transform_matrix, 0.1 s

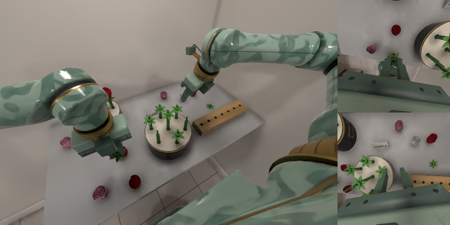R 441 -275 192, 34 10 -93, 25 -97 -1, 34. L 361 22 166, 0 1 -100, -4 -100 -1, 16. Base. Camera 159 -37 511, 57 -31 -76, -48 -88 0
right matrix: 0.905 0.251 0.343 0.441 0.232 -0.968 0.098 -0.275 0.356 -0.009 -0.934 0.192; gripper: 0.034
left matrix: 0.999 -0.036 -0.005 0.361 -0.036 -0.999 0.006 0.022 -0.005 -0.006 -1.000 0.166; gripper: 0.016
base: 0.000 0.000 0.000

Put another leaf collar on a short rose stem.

right matrix: 0.949 0.157 0.275 0.449 0.148 -0.988 0.052 -0.325 0.280 -0.009 -0.960 0.168
left matrix: 0.994 -0.106 -0.009 0.364 -0.106 -0.994 -0.001 -0.026 -0.009 0.002 -1.000 0.190; gripper: 0.013
